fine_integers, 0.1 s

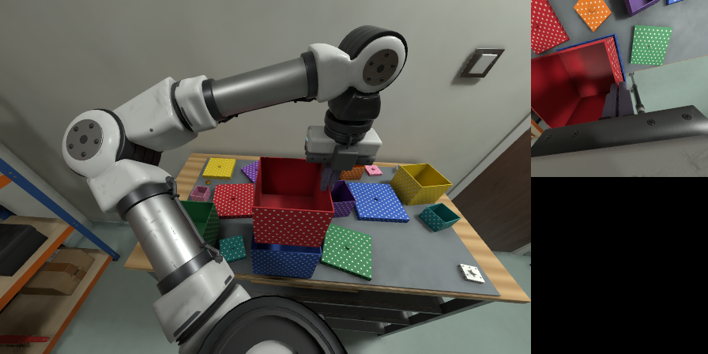R 534 -99 304, 0 0 -100, 0 -100 0, 2. Base. Camera 252 6 586, 72 6 -69, 8 -100 0
53394,-9919,30410,-31412,55,-14,169,0,0,0

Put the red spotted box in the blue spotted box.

53203,-9828,29099,-31316,55,-136,0,9,8,-1
